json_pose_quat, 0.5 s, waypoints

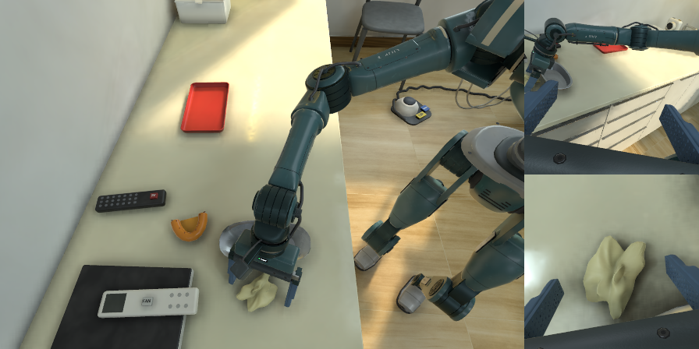R 637 -227 884, 39 22 -89, 47 -88 -1, 110. L 337 66 1149, 10 -96 -25, -100 -10 0, 110. Camera 701 -121 1478, -35 -44 -83, -76 65 -3
{"right": {"position": [0.637, -0.227, 0.884], "rotation": [0.062, -0.944, -0.235, -0.222], "gripper": 0.110}, "left": {"position": [0.337, 0.066, 1.149], "rotation": [0.412, 0.586, -0.530, 0.454], "gripper": 0.110}}

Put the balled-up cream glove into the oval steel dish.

{"right": {"position": [0.637, -0.228, 0.871], "gripper": 0.094}}
